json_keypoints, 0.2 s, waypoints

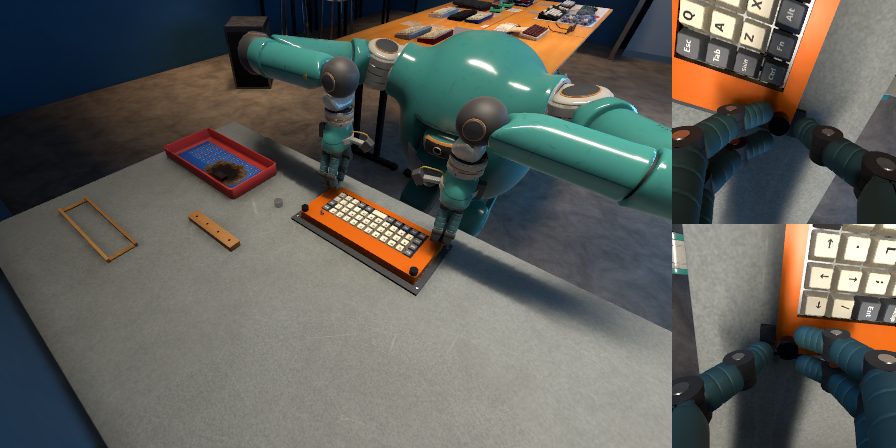R 400 -140 48, 0 -1 -100, 99 15 0, 15, tips 0 -16 145, 12 15 146, -12 16 146. L 399 133 48, 0 0 -100, -96 -27 0, 14, tips 0 16 146, 12 -16 146, -12 -15 146. Base. Camera 889 248 501, -56 -45 -69, -63 77 1
{"right": {"points": [399.4, -139.7, 167.5, 382.7, -143.1, 47.5, 416.9, -137.8, 47.6], "thumb": [0.0, -16.4, 145.1], "index": [11.5, 15.1, 146.0], "middle": [-11.5, 15.6, 146.4]}, "left": {"points": [399.5, 132.6, 167.7, 383.0, 127.9, 47.7, 415.6, 137.2, 47.6], "thumb": [0.0, 15.6, 145.5], "index": [11.5, -15.8, 146.4], "middle": [-11.5, -15.0, 146.4]}, "base": [0.0, 0.0, 0.000]}

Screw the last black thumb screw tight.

{"right": {"points": [400.7, -140.7, 166.5, 387.0, -153.1, 46.6, 415.5, -131.3, 46.5], "thumb": [0.0, -16.9, 145.0], "index": [11.5, 16.1, 146.0]}, "left": {"points": [400.0, 131.4, 167.7, 387.2, 118.9, 47.7, 412.4, 143.6, 47.6], "thumb": [0.0, 16.1, 145.5], "index": [11.5, -15.9, 146.4], "middle": [-11.5, -16.1, 146.4]}}
